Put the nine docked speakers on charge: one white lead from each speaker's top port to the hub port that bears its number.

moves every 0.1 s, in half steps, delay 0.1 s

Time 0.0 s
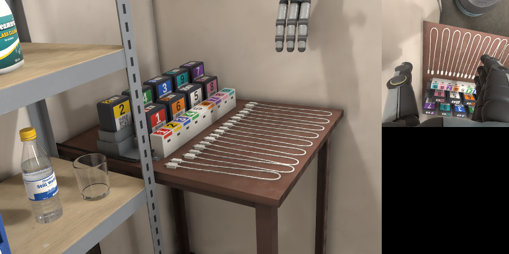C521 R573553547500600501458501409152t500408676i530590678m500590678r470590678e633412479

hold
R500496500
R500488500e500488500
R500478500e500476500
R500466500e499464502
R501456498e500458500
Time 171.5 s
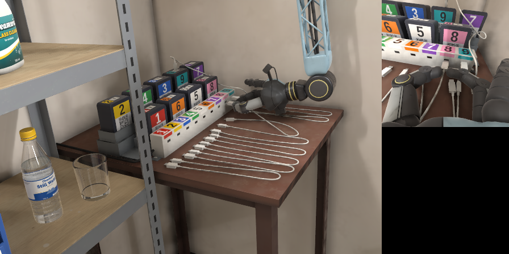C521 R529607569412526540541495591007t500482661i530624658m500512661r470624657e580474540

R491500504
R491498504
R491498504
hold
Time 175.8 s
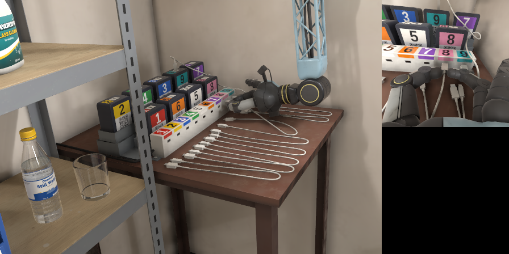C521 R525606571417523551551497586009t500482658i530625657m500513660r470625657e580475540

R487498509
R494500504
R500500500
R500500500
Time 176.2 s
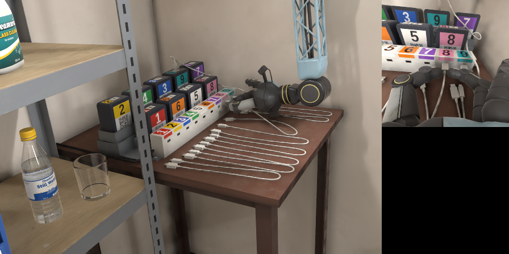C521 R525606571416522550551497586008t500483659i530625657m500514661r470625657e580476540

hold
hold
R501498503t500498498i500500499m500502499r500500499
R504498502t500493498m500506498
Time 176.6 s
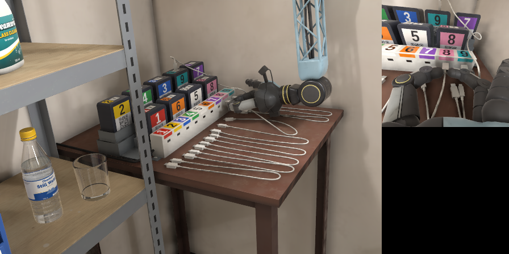C521 R526606570416522550550497586008t500483659i530625657m500515661r470625657e581476540

R503496499t500490498i500501499m500510498r500501499
R504494496i500502498m500511499r500503498
R506484496t500496500m500510500r500503497
R509476496499502497500t500500501i500504496m500506501
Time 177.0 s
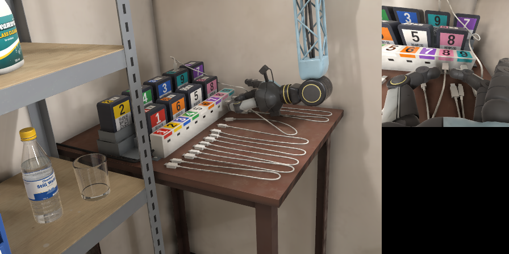C521 R526605570416522550551497586025t500475657i530622660m500523659r470623659e581474540

R507470490493504487500m500501501r500501499
R506472483487506476500m500497501r500501499
R505472480483506467500i500503497m500496501
R506478474482508464500e449394481
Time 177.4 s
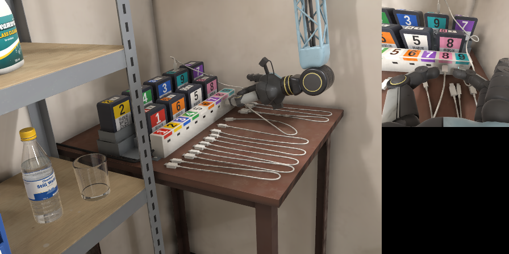C521 R528600568421533551553496585026t500475658i530621660m500525660r470624657e577459540

R504482473480508463500m500498500e442396473
R504486469479508465500
R504484470479508465500i500503497
R504488469480508463500
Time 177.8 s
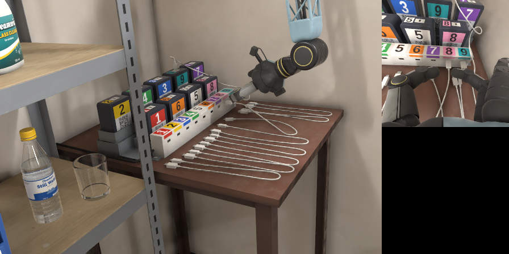C521 R529597563433555550556494583024t500476658i530620661m500523660r470624657e569444536

R501488471480508463500
R502490470480508463500i500503497
R503490472480508463500i500503497
R504496470480508463500i500503497
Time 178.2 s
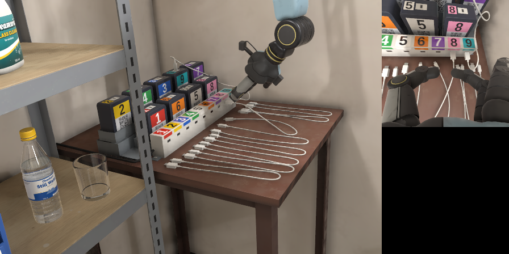C521 R530595557451575544559491580023t500476658i530619662m500522660r470624657e559429528

R498512472483506467500i500503497
R497532474488506474500e439502456
R496546487492504485500e454532475
R496548496i500506495
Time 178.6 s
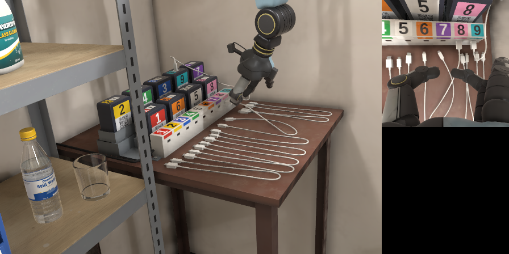C521 R531599551471588537561487578023t500476658i530616665m500522660r470624657e546424518

R496532503i500506495
hold
Ri500505496
Ri500505496
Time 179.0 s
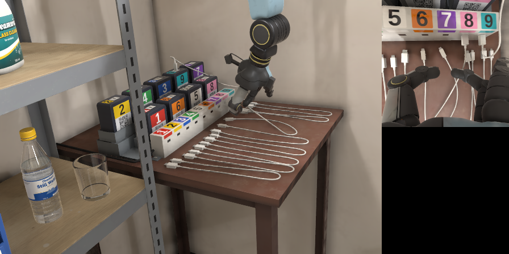C521 R531604551472589536561487578023t500476658i530618663m500522660r470624657e544428518

Ri500505496
Ri500504496
Ri500503497
hold
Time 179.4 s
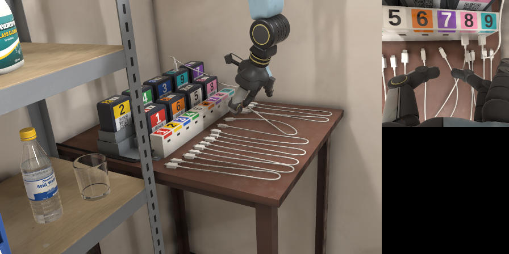C521 R531604551472589536561487578023t500476658i530622659m500522660r470624657e544428518

hold
R489512508500498500500
R478524518500496500500
R471534526500494500500
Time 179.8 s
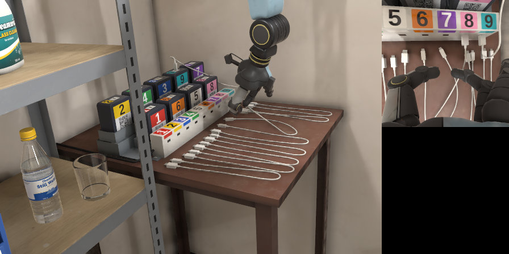C521 R530605551472589536560487579023t500476658i530624657m500522660r470624657e544429518

R471534528500494500500
R479534521
R485528513
R494524504
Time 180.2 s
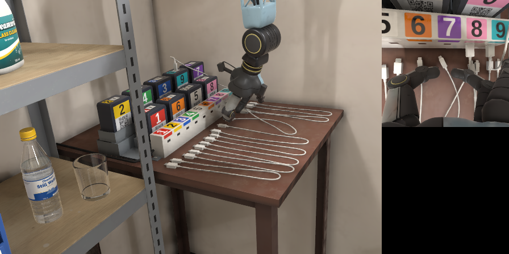C521 R524612556471589535558487581023t500476658i530625656m500522660r470624657e544436520

R497516501
R500514500t500499500
Ri500499501
Rt500498501
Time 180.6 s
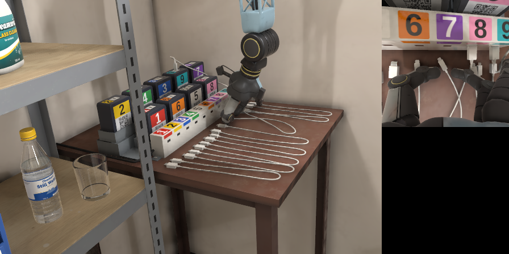C521 R524615557471589534558488581022t500477657i530625656m500522660r470624657e545439521

Rt500497501
Rt500497502
Rt500496502i500498502m500500501
hold
hold
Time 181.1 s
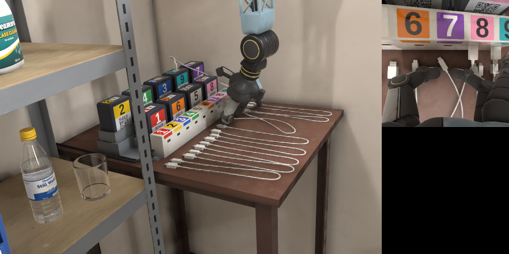C521 R524615557471589535558487581022t500477657i530625657m500522660r470624657e544439520

R496504500t500496503
R494504504t500496503
Rt500495503
hold
Rm500499499
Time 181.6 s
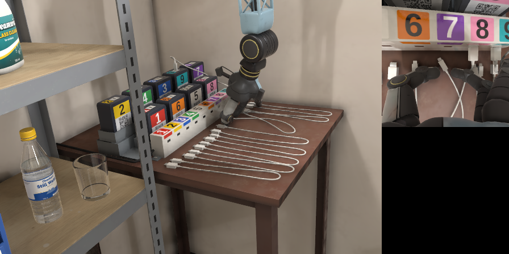C521 R523615558471589535558487581023t500476657i530625657m500522661r470624657e544439521

Rt500496503
hold
Rt500502502i500499500m500496500
Rt500504501i500500499m500495500
Ri500501499
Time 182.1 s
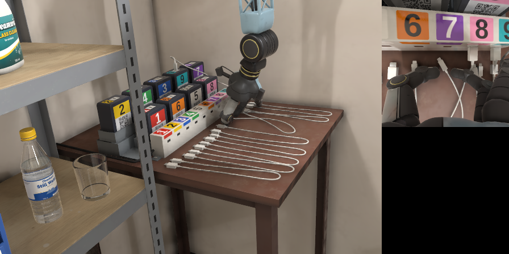C521 R523615558471589534558488581022t500476657i530624657m500521660r470624657e545439521

Rt500503501m500495500
Rt500503501m500495500
Rm500495500
Rt500503501m500495500
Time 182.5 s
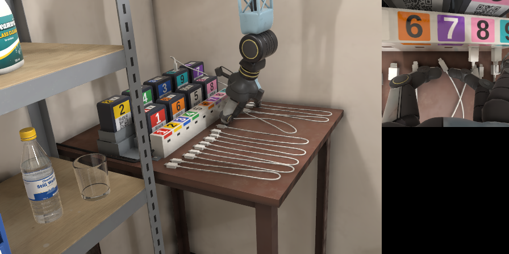C521 R523615558471589535558488581011t500481657i530626655m500515660r470624657e544439521

Rt500503501m500495500
Rt500501499i500498502m500496498
Rt500506497i500493506m500488493r500495505
Rt500512493m500480487r500493506
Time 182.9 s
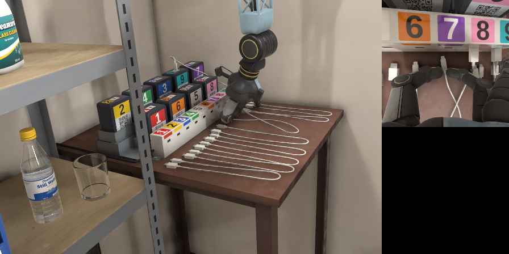C521 R523615558471589535558487581005t500483658i530626656m500511661r470624657e544439521

Rt500514493i500493506m500478486r500493506
Ri500492506r500491507
R500504500r500493505
Rt500514492i500492506m500477485r500495503
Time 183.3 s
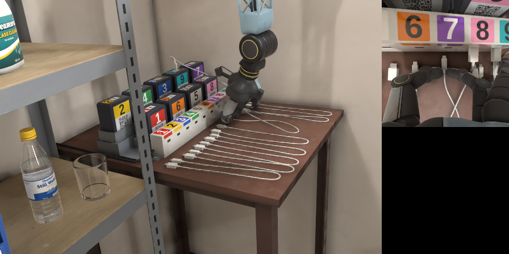C521 R523615558471589535558487581005t500483657i530621660m500511660r470614666e544439520

Rt500515492i500492506r500496503
hold
Ri500492506
hold
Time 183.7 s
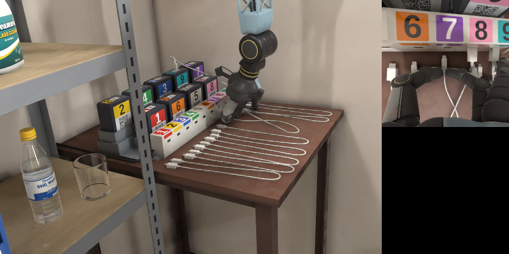C521 R523615558472589536558486580004t500483658i530617663m500511661r470611668e543439520

hold
hold
hold
R502498492
R503488486496498498500
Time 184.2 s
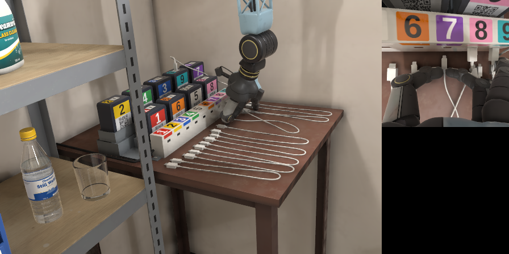C521 R523615558472589536558486580004t500483658i530617664m500511661r470611668e543439519

R498478477491498491500t500515491i500492505m500476484r500497502
R494470472485498481500i500492505
R486464475479498474500t500516490i500492505
R482460482478498469500
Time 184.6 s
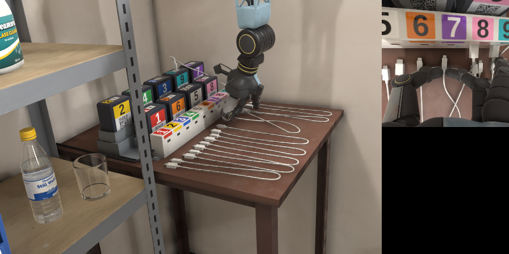C521 R524612554477592531558487581004t500483659i530614666m500510661r470608671e541434517

R482456491475498465500i500492505m500476484
R485454499475498465500i500492505
R483456507474500467500t500517489i500492505
R480460513476500468500i500492504e495496493
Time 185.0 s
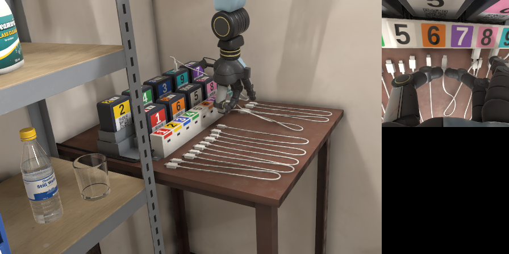C521 R521604552498599516554488583004t500483660i530605671m500509661r470607671e537425511

R474470516480500472500
R471482517486500479500i500496502m500480487
R475490514492500494500t500516489i500496502m500487494
R480490513497498505500t500516489i500497501m500486493
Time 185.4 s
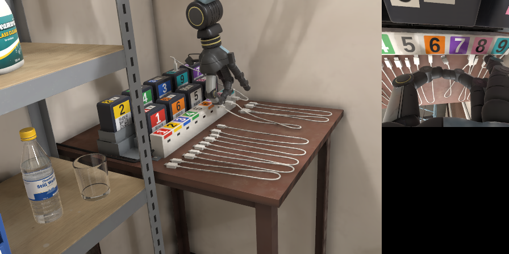C521 R516597555517599502552489585000t500484660i530597675m500502655r470607671e536427510

R488490510501498512500t500517489m500485492
R493494505502500510500
Rm500484491
hold
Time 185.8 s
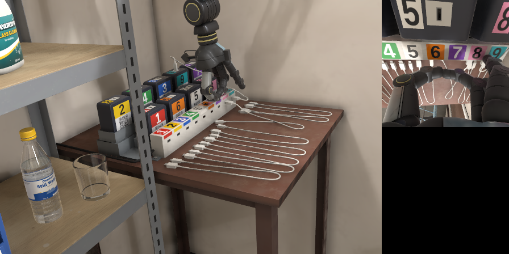C521 R513596556511599502552492585000t500485660i530594676m500502656r470607671e538425512

hold
R504494482497498501500t500513490i500505498m500489493r500503498
R509484460493496501500t500504495i500515492m500502500r500508494
R508480439487490504500t500496497i500523487m500514504r500511492
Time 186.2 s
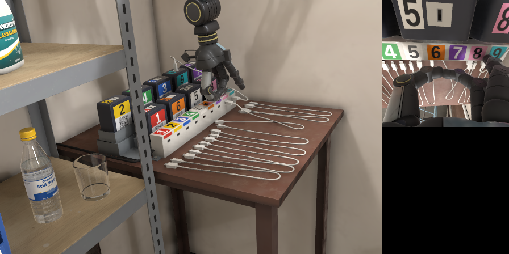C521 R514595554510599501552494585000t500485660i530596675m500502655r470609670e539423512

R503484432479484507500t500493498m500517505
R496492431471482508500i500516489r500509493
R491498433470482507500t500496501i500510491r500506494
R487498431470482507500t500499500i500507494r500505495
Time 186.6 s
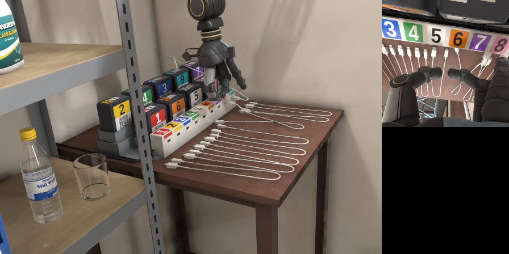C521 R514593542507599490544506590014t500480658i530618663m500517659r470619662e546420516

R486498428470480507500m500501500r500505496
R487510431474484507500m500499500r500503497
R489526437481490506500m500499500r500503497e519538525
R492538453489494504500t500501500r500505496e507540517
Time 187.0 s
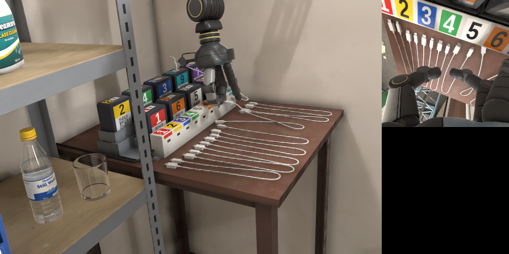C521 R512594526505596471531526592017t500479658i530625657m500519660r470620661e554425524

R496542476m500499500r500505496
R500538496
R500530500r500504496
R500520500
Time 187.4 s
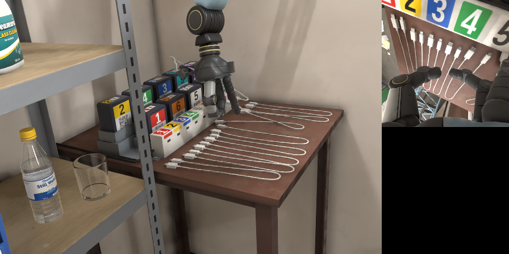C521 R511601522505595468529529591016t500479658i530625657m500518660r470623659e553432525

R501516498
R500510500
R502506501
R504502500
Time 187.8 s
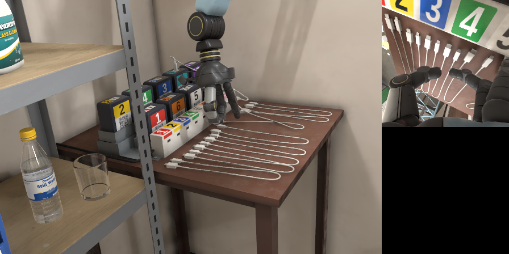C521 R511604522505595468529529591015t500479658i530625657m500518660r470625657e553434526

R513500497
R521498497500502500500
R529498496500506500500
R537500494500508500500
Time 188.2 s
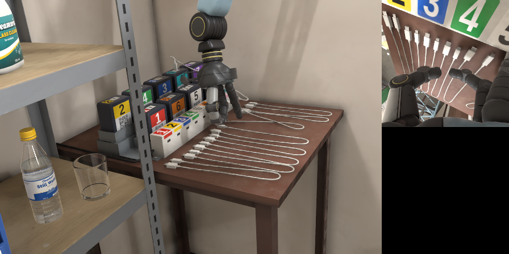C521 R514604521504595468530529591015t500479658i530625657m500518660r470625657e555433526

R541500494500508500500
R539500493500506500500
R530498495500506500500
R518500496
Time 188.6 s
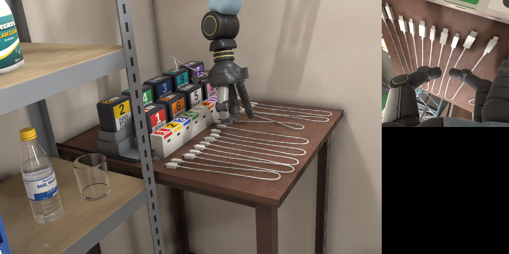C521 R521604520503595468534529589015t500479658i530625657m500518660r470625657e559431528

hold
R501494498
R500484500
R503476504504500500500
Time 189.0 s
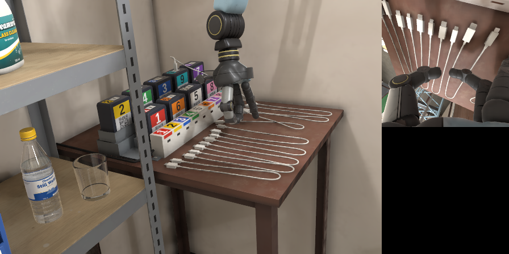C521 R523604520502595468535529589015t500479658i530625657m500518660r470625657e559430528

R504470509511500501500
R508474515521500499500
R514482521532500498500
R517490524539500497500
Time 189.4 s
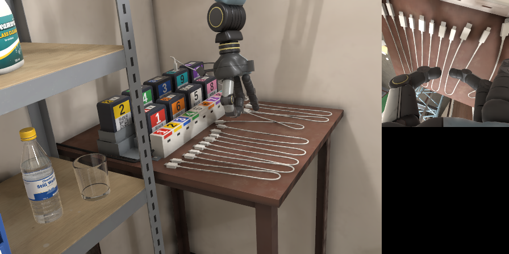C521 R524599522502597475535523591015t500479658i530625657m500518660r470625657e557423525

R516494526541502498500
R519496529541500503500
R522498536540498504500
R529498541539498511500
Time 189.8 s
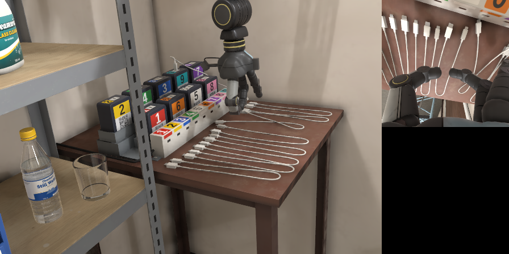C521 R527598527501600501536499593015t500479658i530625657m500518660r470625657e541415510

R529496546537498516500e448512452
R533496550530498524500e490516497
R534498553522498531500e534518544
R536508554513500536500e570526579
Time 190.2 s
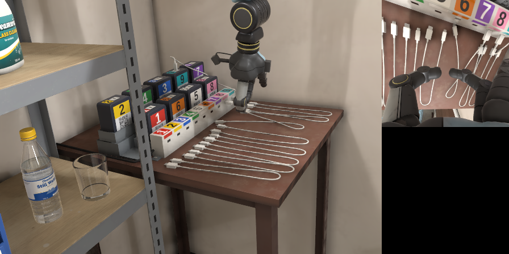C521 R533597538488596526536480591015t500479658i530625657m500518660r470625657e535417505

R530516551504502538500e583536588
R519530534500502531500e578546581
R505540516498500521500e555552561
R499534506499500511500e528540534
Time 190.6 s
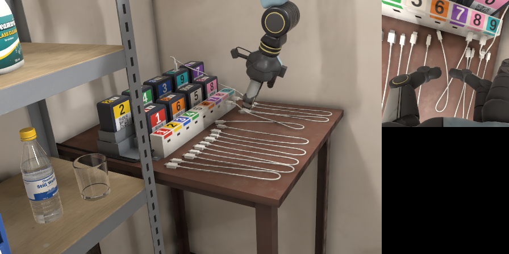C521 R537599546469591529540485590015t500479658i530625657m500518660r470625657e546422518

R498518504e511520514
hold
hold
R501500498
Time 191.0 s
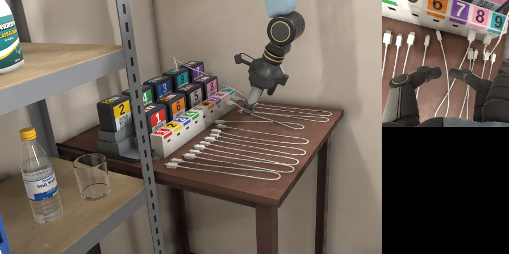C521 R537604547465589529541487590015t500479658i530625657m500518660r470625657e550427522

hold
hold
R487494485503500495500
R474488471506498487500
R468486466511496479500e405484417
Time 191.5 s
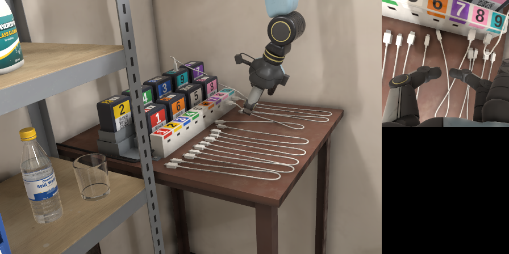C521 R536603546467590529541486590015t500479658i530625657m500518660r470625657e544426517

R475490474512496470500e399488403
R481492479514496467500e397494393
R482492482514496467500e398500382
R476490477508496466500e403502376
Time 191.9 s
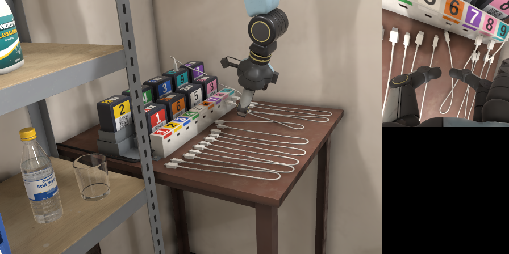C521 R531601540483592536534471589015t500479658i530625657m500518660r470625657e525425498

R471488472500498464500e409502368
R467484472490500466500e435490392
R470486471483500471500e471484441
R474486476475500479500
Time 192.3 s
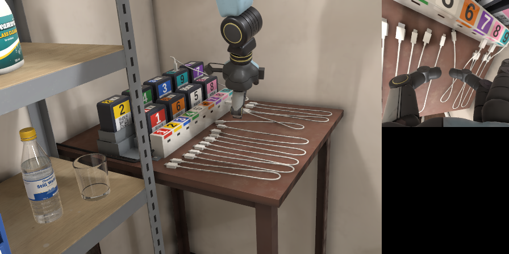C521 R526599535503594534526466591015t500479658i530625657m500518660r470625657e514423480

R478490478467500486500
R478490482462500492500
R480492486460498496500
R484492488460498500500e590488612
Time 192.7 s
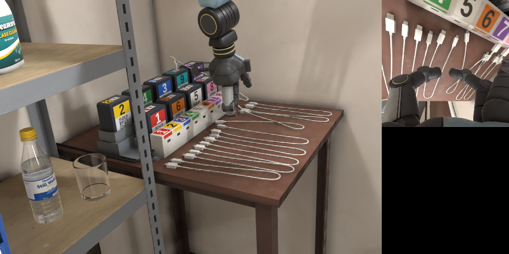C521 R522597530512599513523485596015t500479658i530625657m500518660r470625657e522418491

R487492489460498505500
R487492491460498505500
R488494492459496506500
R480498486463496506500
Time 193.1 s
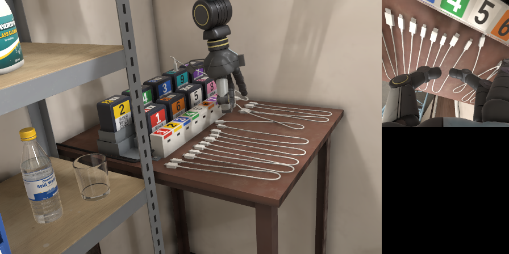C521 R519596526511599487521511597015t500479658i530625657m500518660r470625657e539420510

R475504479470498505500
R477520475480500504500
R486540484490500502500
R496546494
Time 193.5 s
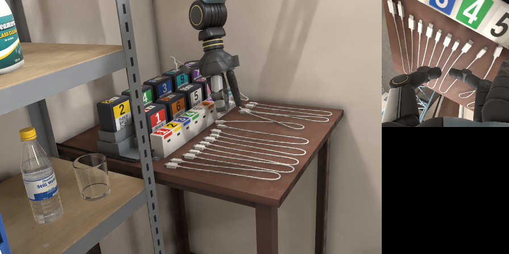C521 R515597523509595471519527594015t500479658i530625657m500518660r470625657e544425517

R498536499499500502500
R500522500
R501518498
R500512500i500502498
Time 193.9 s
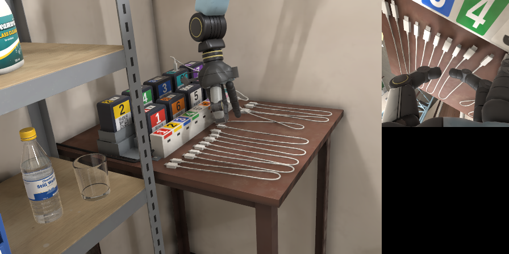C521 R515605522508595469519529594015t500479658i530625657m500518660r470625657e544433519

R500508500
R504506500
R512504499i500499500
R517502497496506500500i500498501
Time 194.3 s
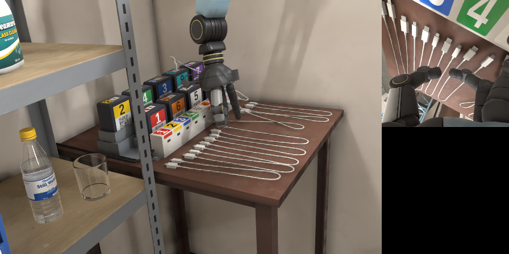C521 R515606522508595471518527594015t500479658i530626655m500518660r470625657e543432518

R521502495496512500500i500497502
R524502492496518500500i500498502
R530502490496520498500i500497503
R530502490496520498500i500497504
